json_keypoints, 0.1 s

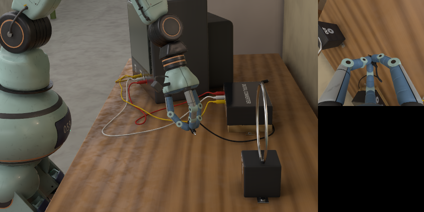R 448 -203 93, 24 -32 -92, -38 84 -39, 4, tips 0 -7 144, 10 3 145, -12 4 145. Base. Camera 480 -1315 569, -9 93 -35, 100 8 -6
{"arm": {"points": [419.5, -164.1, 202.7, 452.5, -213.0, 97.5, 443.3, -192.9, 88.0], "thumb": [0.0, -7.0, 143.7], "index": [10.5, 3.0, 145.1], "middle": [-11.6, 3.6, 145.4]}, "base": [0.0, 0.0, 0.000]}

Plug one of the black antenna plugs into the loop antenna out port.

{"arm": {"points": [416.0, -160.8, 202.5, 458.7, -199.5, 96.7, 448.6, -184.1, 88.9], "thumb": [0.0, -6.0, 143.2], "index": [-0.6, 0.8, 139.3], "middle": [-0.8, 2.3, 140.4]}, "base": [-0.1, -0.2, 0.000]}
